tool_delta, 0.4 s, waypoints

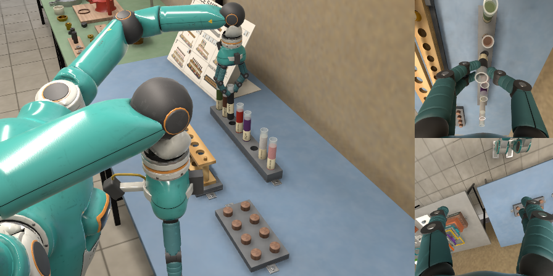R -57 512 446, 0 100 0, -11 0 99, 126, tips 0 -75 146, 12 74 147, -12 74 147. L 65 698 1231, 1 100 0, 92 -1 40, 12, tips 0 14 145, 12 -14 146, -12 -16 146. Base. Camera 856, -1 58 81, 100 1 0

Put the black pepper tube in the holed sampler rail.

R500500500 L539363430500500500488t500489495i500511496m500510496 B500500500
